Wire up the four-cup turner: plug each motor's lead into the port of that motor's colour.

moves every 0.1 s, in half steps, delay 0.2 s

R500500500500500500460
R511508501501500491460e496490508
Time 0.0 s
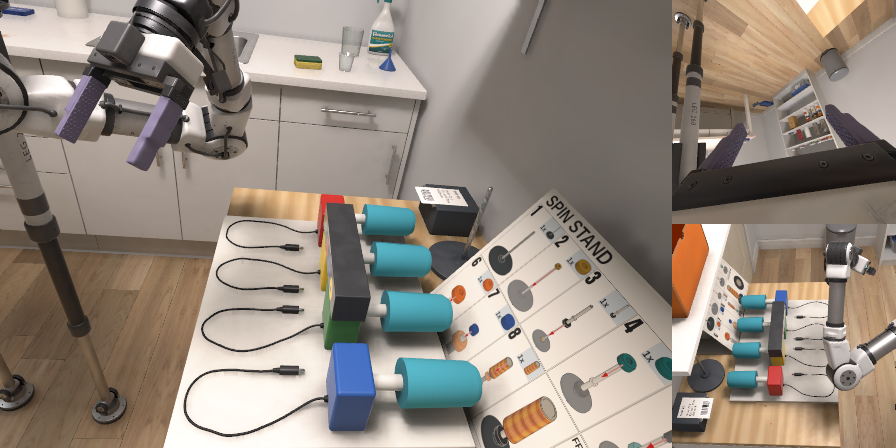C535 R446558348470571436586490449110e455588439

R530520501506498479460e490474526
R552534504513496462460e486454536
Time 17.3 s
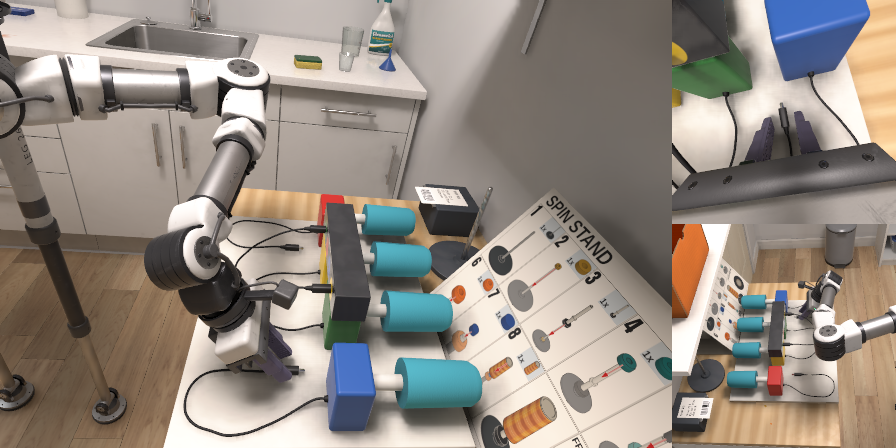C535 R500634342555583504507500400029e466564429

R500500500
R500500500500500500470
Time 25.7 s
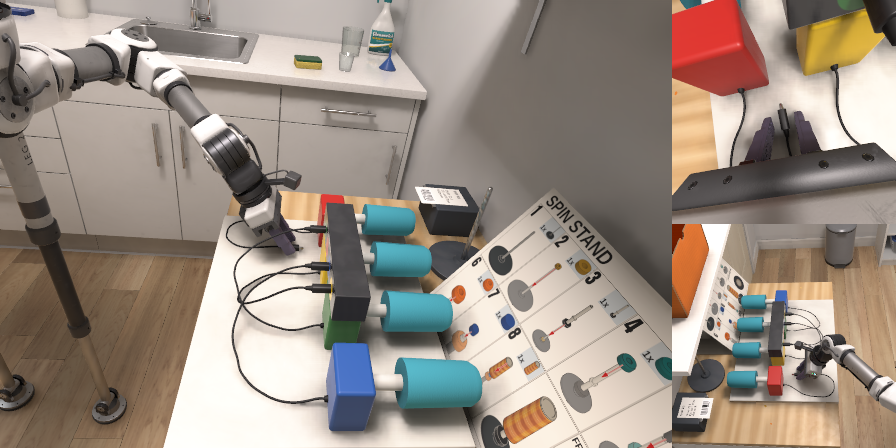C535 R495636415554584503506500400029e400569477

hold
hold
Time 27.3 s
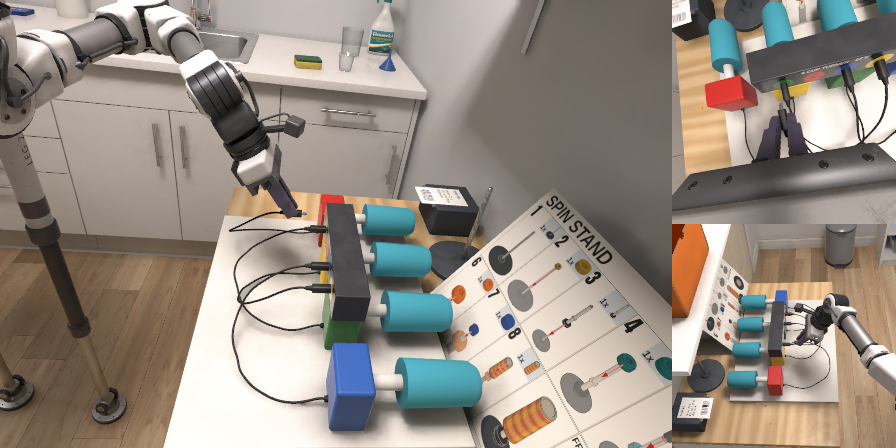C535 R496604398554584503506500400010e415549472

R521532472
R511522490
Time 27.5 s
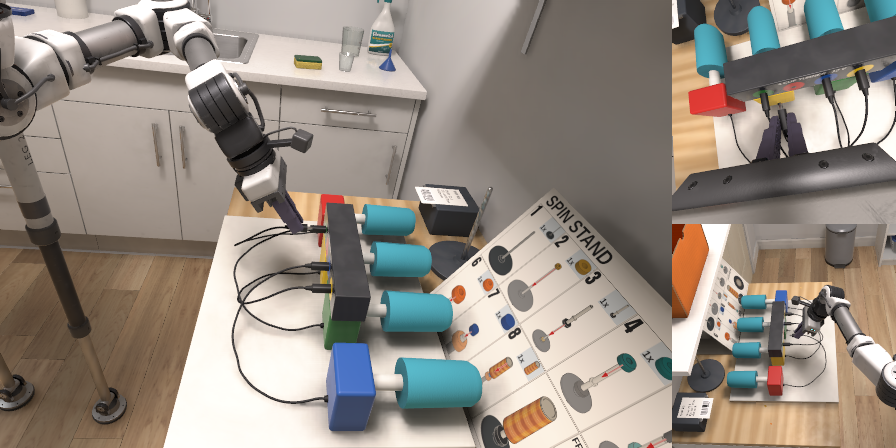C535 R499606389554584505507501400010e427548467

hold
hold
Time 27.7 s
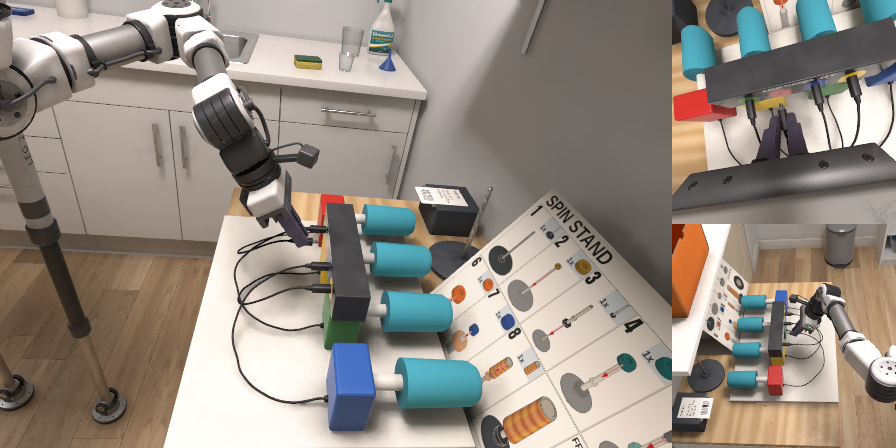C535 R502609386554584504507501400010e431550465

hold
R507498502
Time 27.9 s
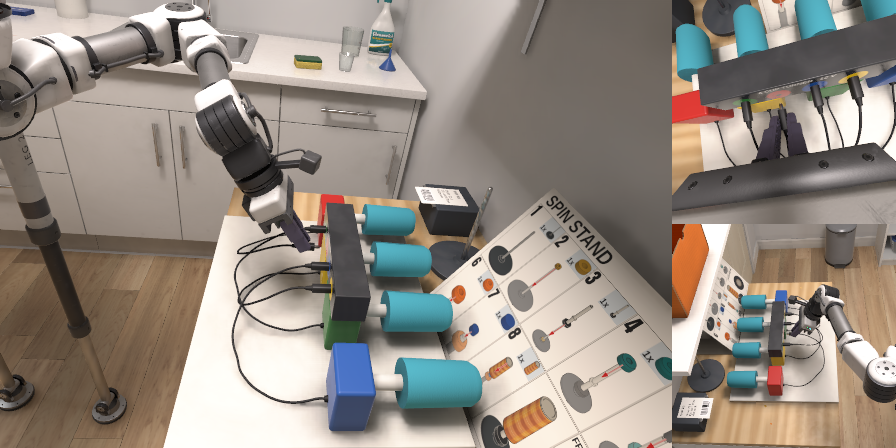C535 R502611385554584504507501400010e432551465

R515498501497500499500
R520498502e501510502
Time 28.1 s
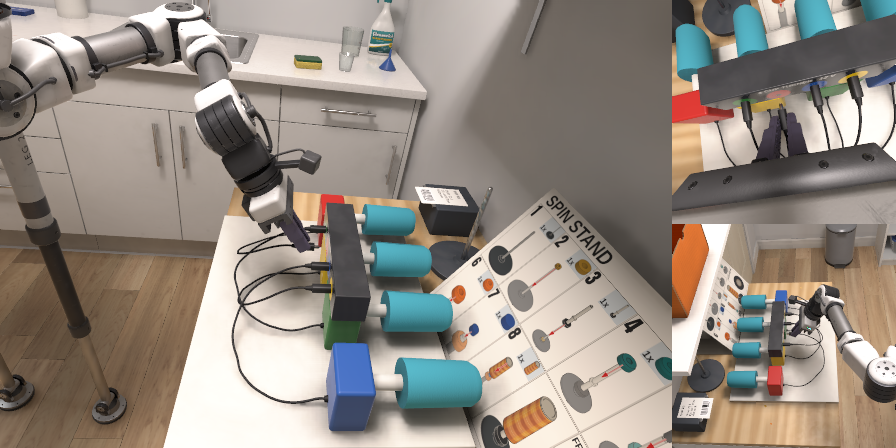C535 R502611385554584504507501400010e432551465

R520498502e504508499
R521500502e509506495
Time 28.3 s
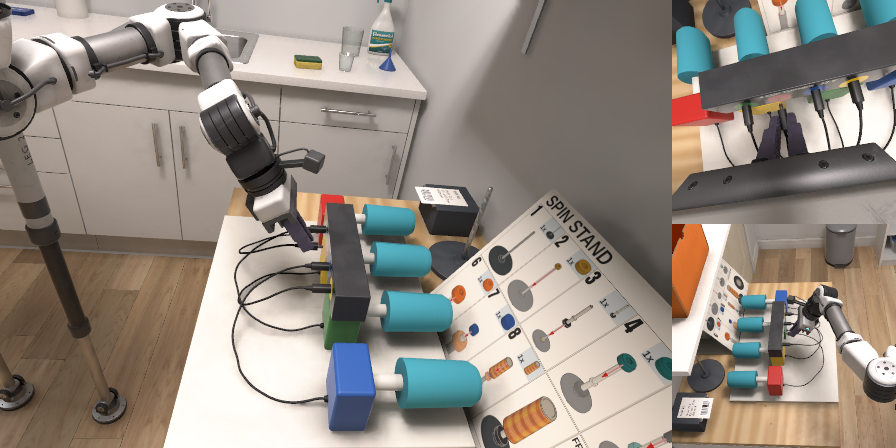C535 R504610386554584503507500400010e432551465

R521500502
R523500501
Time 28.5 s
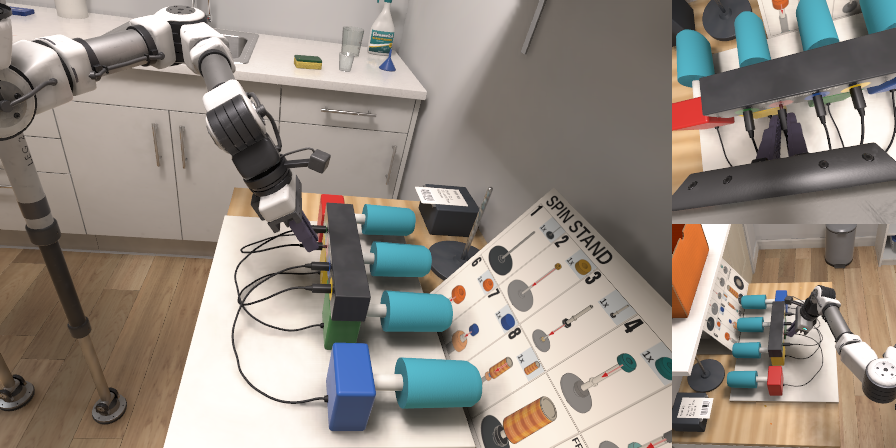C535 R506610386554584503507500400010e432552465

R524500503
R520498502
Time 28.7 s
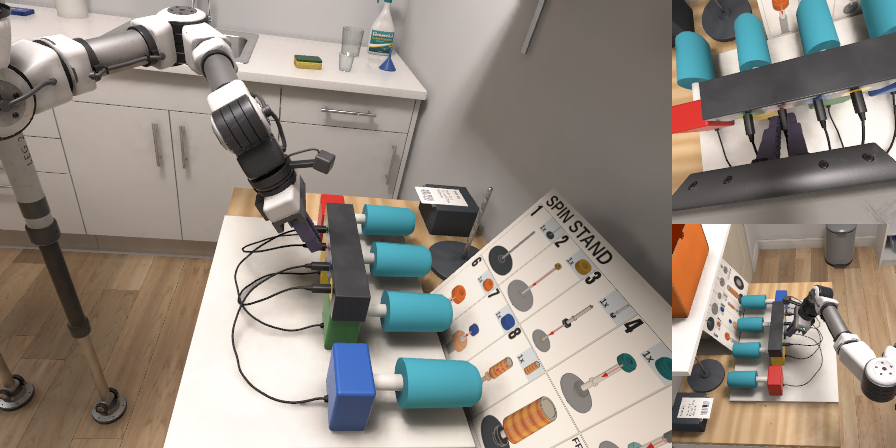C535 R507610386553584503507500400010e433552464

R517498501
R508498499
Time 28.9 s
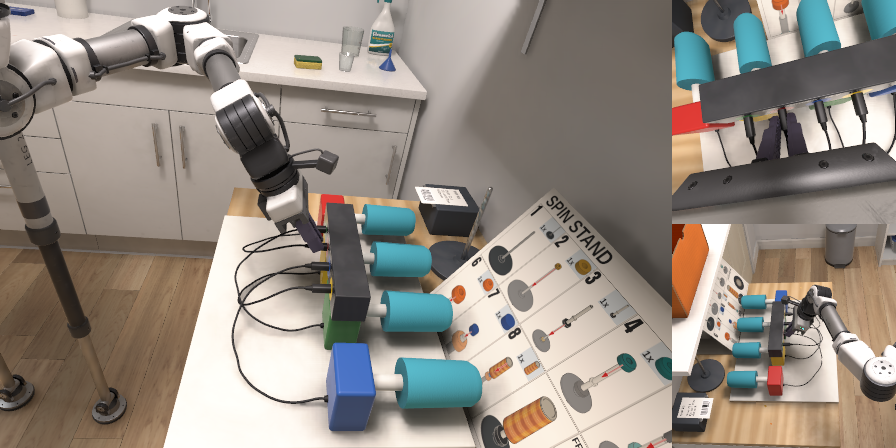C535 R508610386552585503506500400010e434552464

R497498499
R496498499
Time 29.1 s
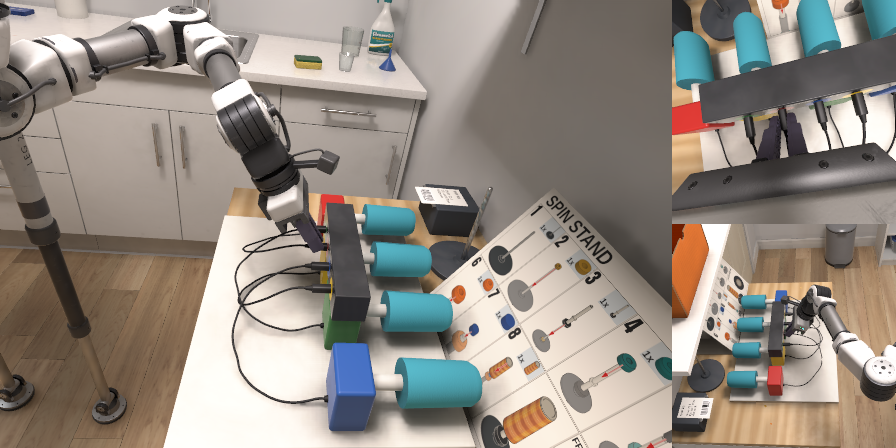C535 R508610386552585504507500400010e434552464

hold
hold
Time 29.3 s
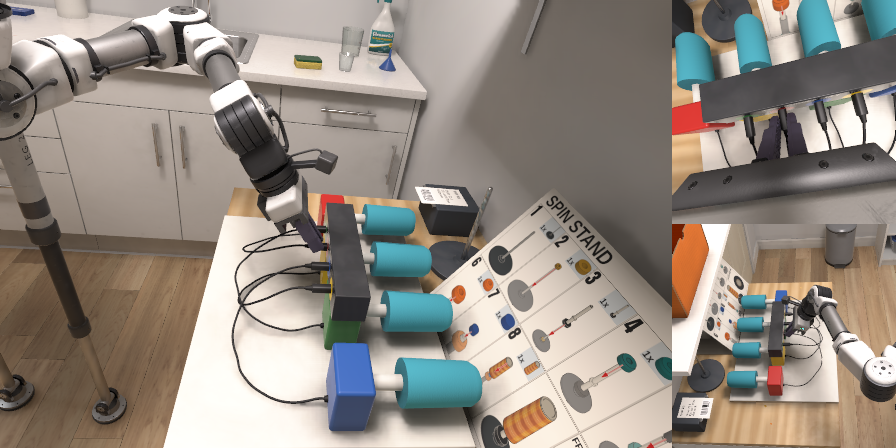C535 R508610386554584504507500400010e434552464

R500498500
hold
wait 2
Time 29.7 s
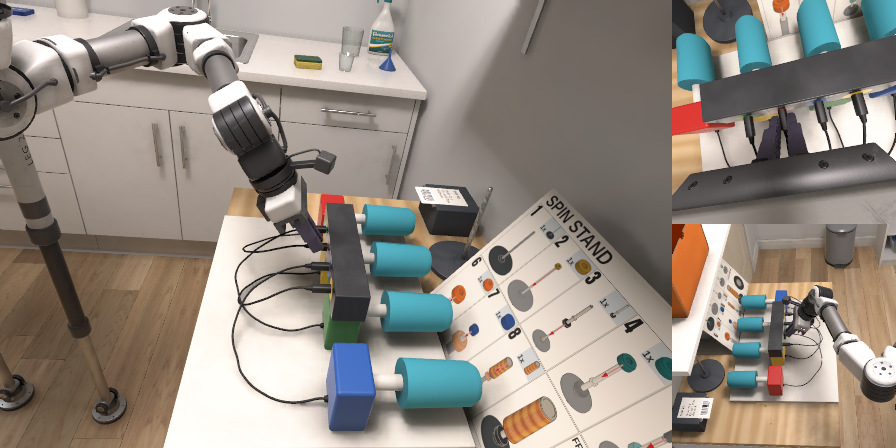C535 R508610386554584503507500400010e433552464

R500500500
hold
hold
hold
R500500500500500500519
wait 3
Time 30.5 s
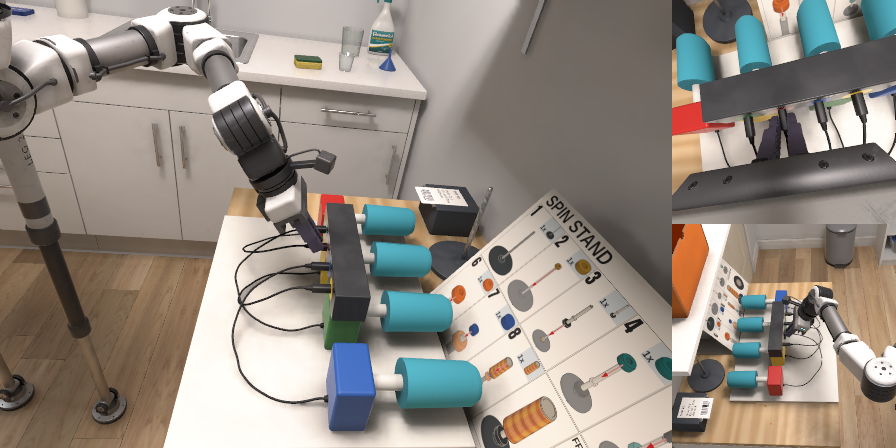C535 R508610386554584503507500400010e433552464

hold
hold
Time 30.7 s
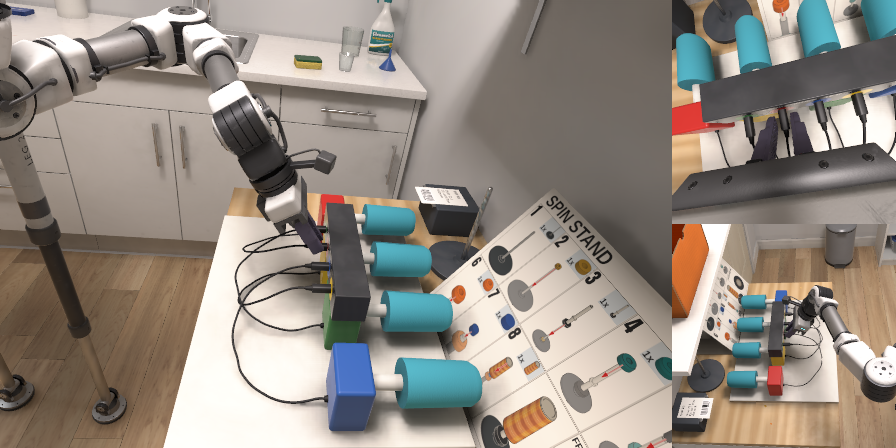C535 R508610386554584503507500400026e433552464

R497496499
R487484500
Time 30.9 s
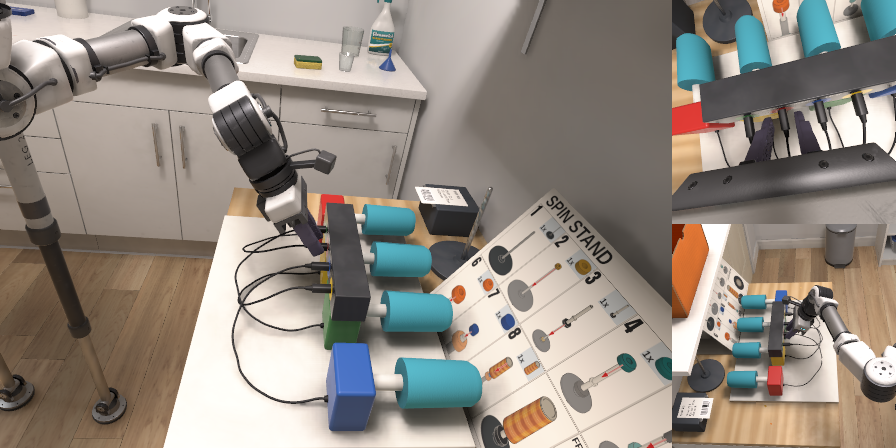C535 R508610386554584503507500400029e433552464

R475466500500500500540
R463440497
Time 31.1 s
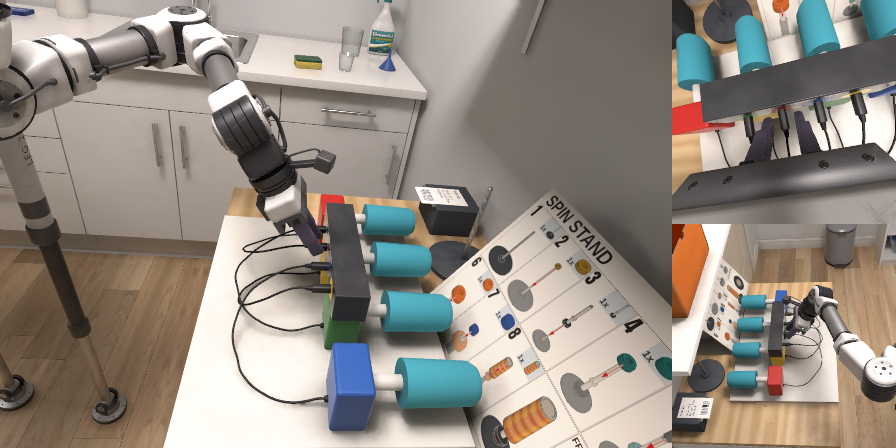C535 R507610386554584503507500400029e433552464

R455422496
R455412496
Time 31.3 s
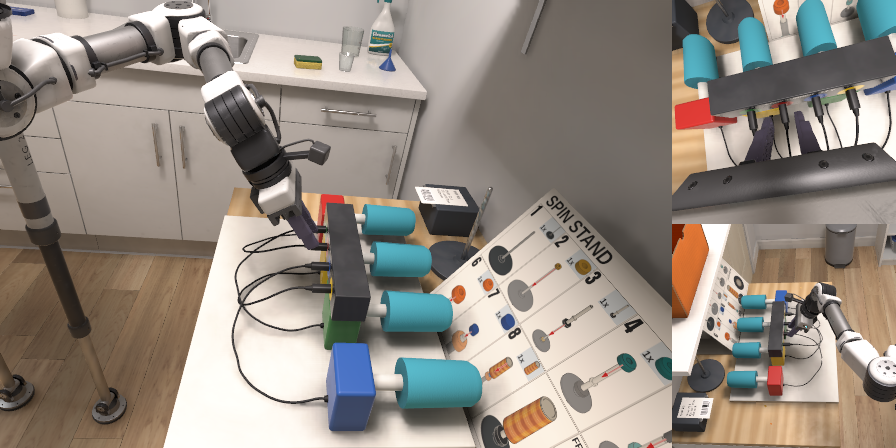C535 R504606386554584503507500400029e432550465

R457414497
R468432498
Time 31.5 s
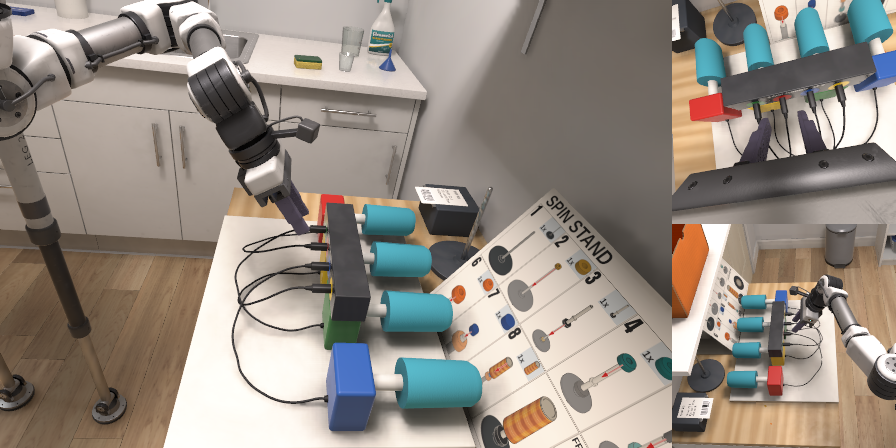C535 R499597385554584503507500400045e429545465

R479456498
R492478501
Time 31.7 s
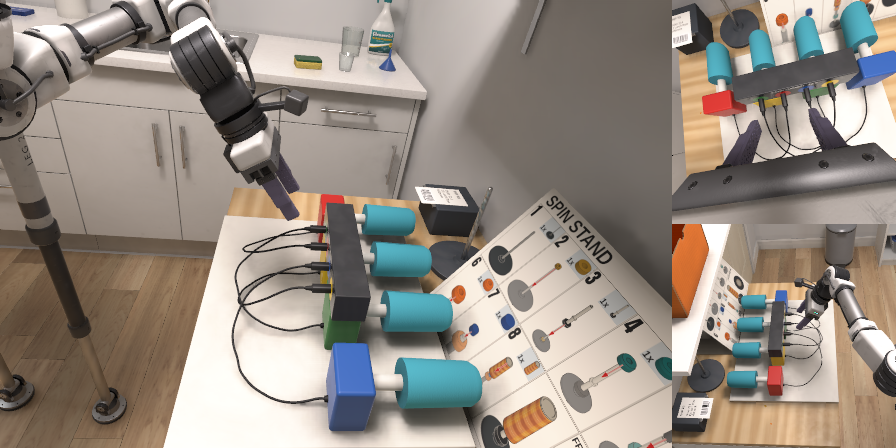C535 R495588385554584503507500400069e426540466

hold
hold
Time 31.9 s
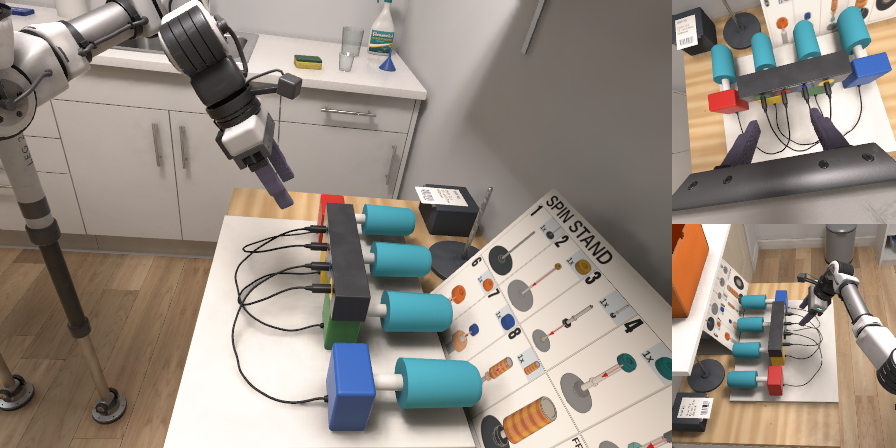C535 R493584385554584503507500400069e424538466

hold
hold
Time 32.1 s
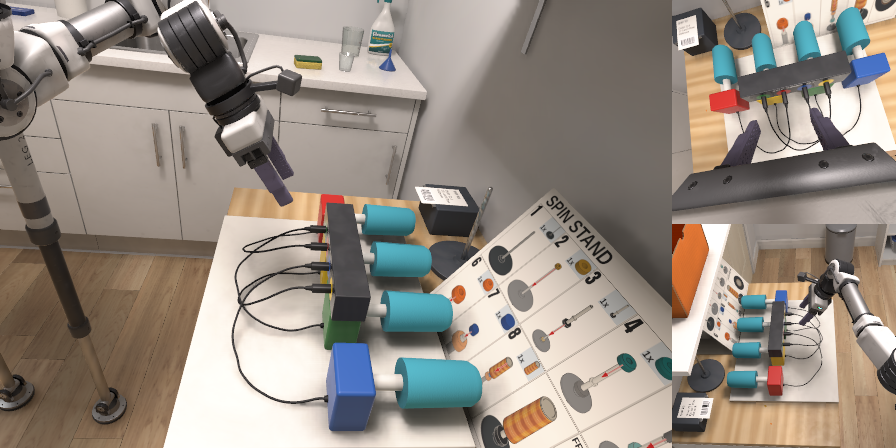C535 R493584385554584503507500400069e424537466

hold
hold
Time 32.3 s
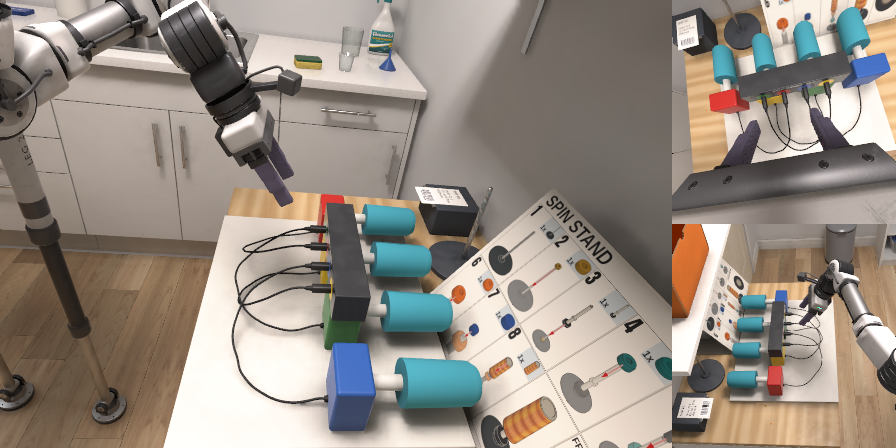C535 R493584385554584503507500400069e424537466

hold
hold
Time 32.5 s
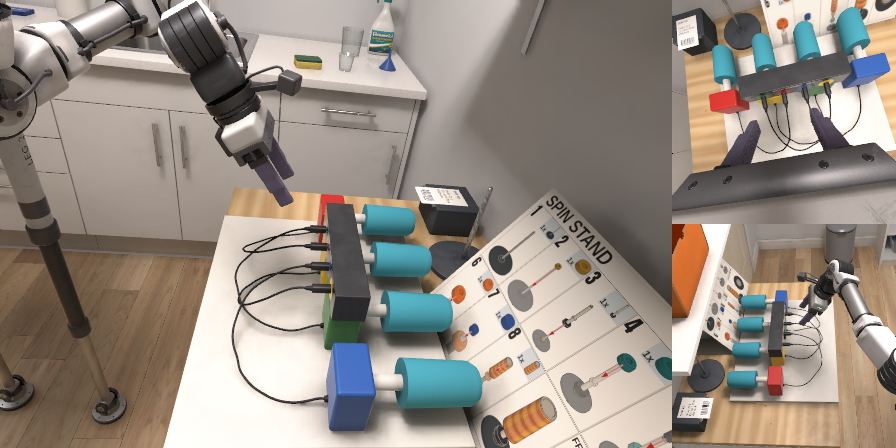C535 R493584385554584503507500400069e424537466

hold
hold
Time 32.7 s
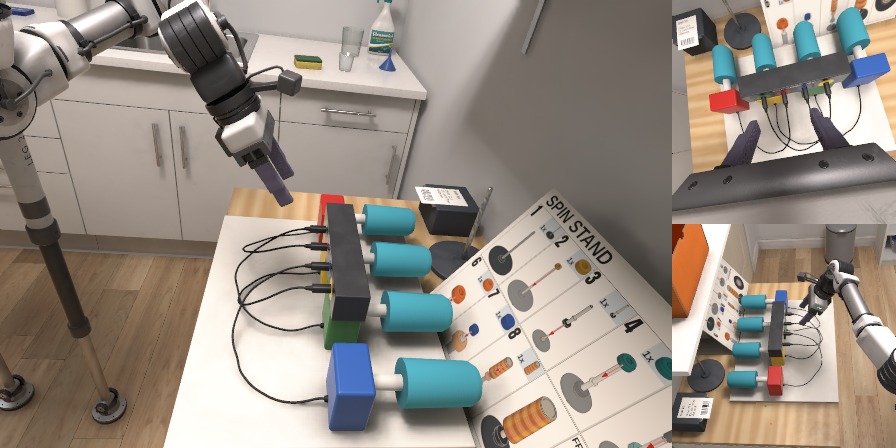C535 R493584385554584503507500400069e424537466

done
